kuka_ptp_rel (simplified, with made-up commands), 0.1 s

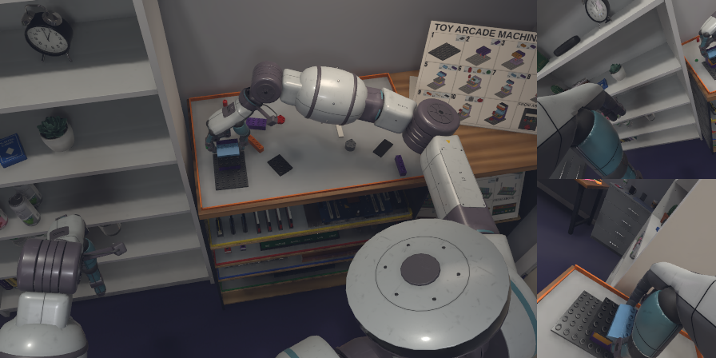R joints 124 29 -77 86 96 -65 -16, 827 46 78, 1 2 -100, 33 94 2, 37, tips 22 18 153, 21 95 154, 9 56 78. L joints 52 91 22 120 91 -90 31, 561 473 274, 0 0 -100, -100 0 0, 119, tips 21 14 152, 30 -130 154, 6 -130 154. Torso joints 269. Camera 28 340 1183, 49 -26 -83, -47 -88 0

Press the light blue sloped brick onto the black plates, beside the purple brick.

R: GRIP(21.4)
R: SET_thumb({thumb_x -0.6, thumb_y -3.7, thumb_z 2.7})
R: SET_index({index_x -0.6, index_y 5.2, index_z 2.6})
